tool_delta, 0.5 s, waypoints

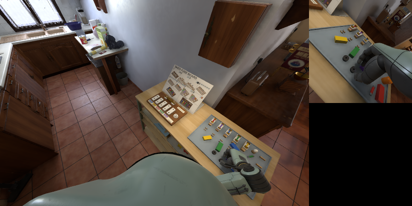R 455 737 147, 0 100 0, 59 0 81, 38, tips 19 28 149, 31 85 150, 8 84 150, -14 49 79. Base. Camera 1614, 0 76 65, 100 0 0

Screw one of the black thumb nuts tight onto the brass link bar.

R511500528500500500501t500499500m500500500r500500500
